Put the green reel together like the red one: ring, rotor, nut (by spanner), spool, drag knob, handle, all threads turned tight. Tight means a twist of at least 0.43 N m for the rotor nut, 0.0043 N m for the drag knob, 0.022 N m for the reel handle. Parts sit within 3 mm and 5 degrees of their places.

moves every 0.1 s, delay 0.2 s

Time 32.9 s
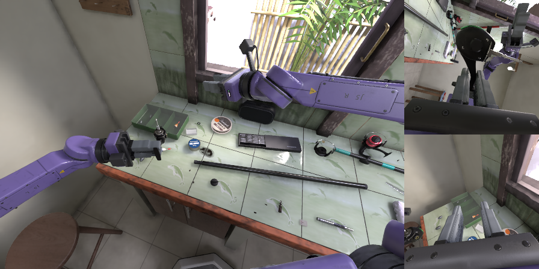C551 R507582367437541566572498570034e614548286 L472604322600501505500401513014e372590249 E491550

R490551533494509497500
R490551533494509497500
R490551533494509497500
R490550533495509497500
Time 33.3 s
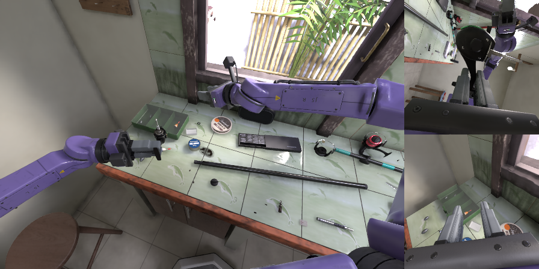C551 R503601379446549568579501562034e603551298 L472604322600501505500401513014e372590249 E491550

R490550534495509497500
R490550533495509497500
R491551532495509497500
R492552529496510497500
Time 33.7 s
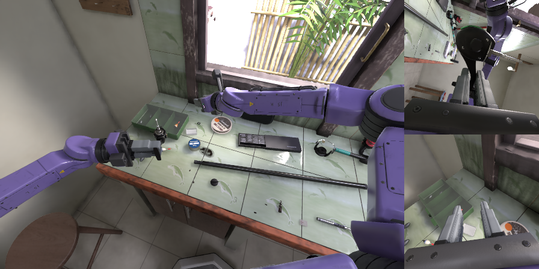C551 R499619392455556570585502553034e590558308 L472604322600501505500401513014e372590249 E491550

R494554525496510497500
R495554519497510497500
R498549513497508497500
R500542507498507498500
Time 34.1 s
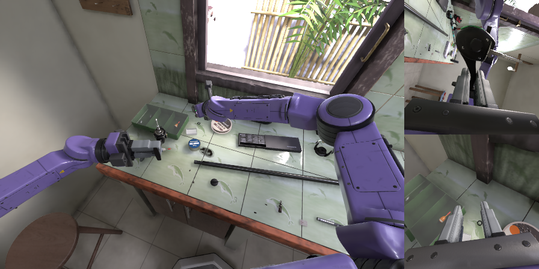C551 R496639402466562571590501543034e575568314 L472604322600501505500401513014e372590249 E491550

R501532503
R501524500
R500514500
hold
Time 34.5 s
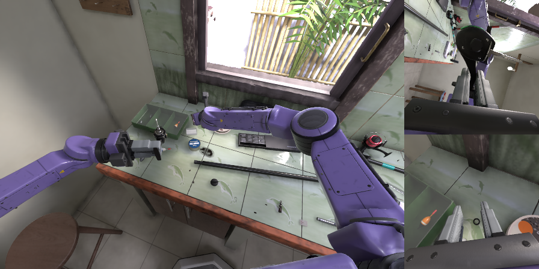C551 R495654404472564571593500536034e566578315 L472604322600501505500401513014e372590249 E491550

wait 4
R501499500
hold
hold
hold
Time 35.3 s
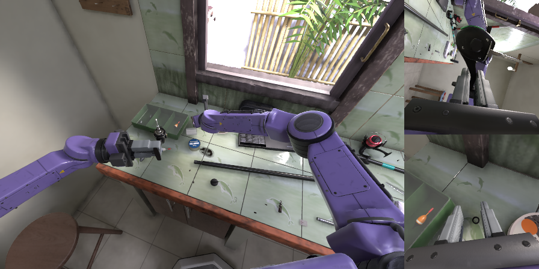C551 R496656404473564572593500536034e565581315 L472604322600501505500401513014e372590249 E491550

R502504500
R503507499
R503510499
R502508499
R501505500
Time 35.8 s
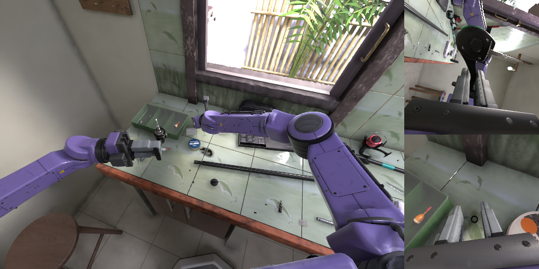C551 R496658404473564572593500536034e565582315 L472604322600501505500401513014e372590249 E491550

hold
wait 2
R500501499
hold
R500503500
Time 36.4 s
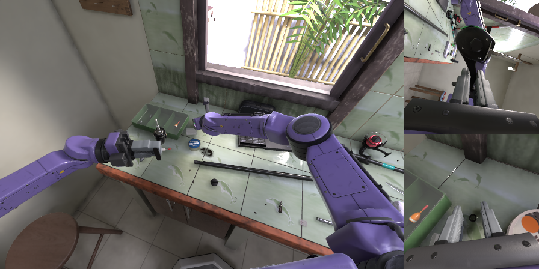C551 R497660404473564572593500536034e565583315 L472604322600501505500401513014e372590249 E491550

R500503500
R500503500
R500502500
R500503500
